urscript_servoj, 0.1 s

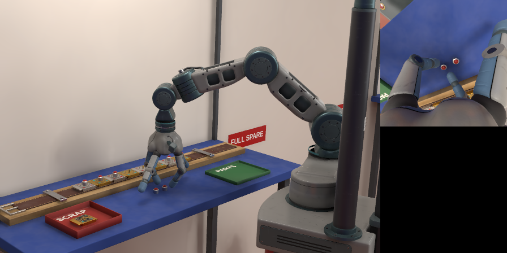R joints 83 -105 43 75 0 62 24, 519 12 31, 0 0 -100, 100 -4 0, 31, tips 0 -25 157, 124 0 138, 0 25 157, -124 0 138. Torso joints 554. Base. Camera -378 1567 703, 45 -85 -27, -88 -47 2
servoj([1.4475, -1.8308, 0.7439, 1.3136, -0.0015, 1.0891, 0.4205])
rq_move(206)
set_thumb([0.000, -0.025, 0.157])
set_index([0.124, 0.000, 0.138])
set_middle([0.000, 0.025, 0.157])
set_ring([-0.124, 0.000, 0.138])
set_torso([0.554])
set_base([0.000, 0.000, 0.0000])

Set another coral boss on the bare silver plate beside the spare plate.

servoj([1.4523, -1.8356, 0.7592, 1.3272, -0.0012, 1.0597, 0.4202])
rq_move(217)
set_thumb([0.000, -0.021, 0.157])
set_middle([0.000, 0.020, 0.157])
set_ring([-0.123, 0.000, 0.138])
set_base([0.000, 0.000, -0.0003])
